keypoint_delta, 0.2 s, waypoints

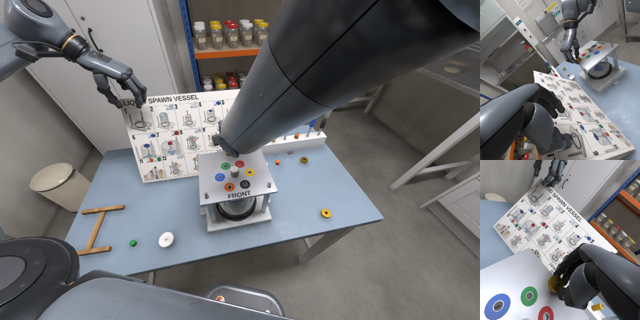R -27 344 350, -3 100 4, -45 -5 89, 8, tips 4 35 121, 25 63 125, 6 58 123, -14 42 57. L -332 259 460, 0 100 -1, -99 0 -16, 40, tips 16 -18 123, 26 -75 125, 6 -75 125, -13 -40 67. Base. Head 10 48. Camera 539, 0 75 67, 100 0 0

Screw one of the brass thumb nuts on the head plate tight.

R494498494498500508506501493t516528488i498480492m500489495r500499501 L498499497495501499504500501t500501500i500500500m500500500r500500500 B500500500
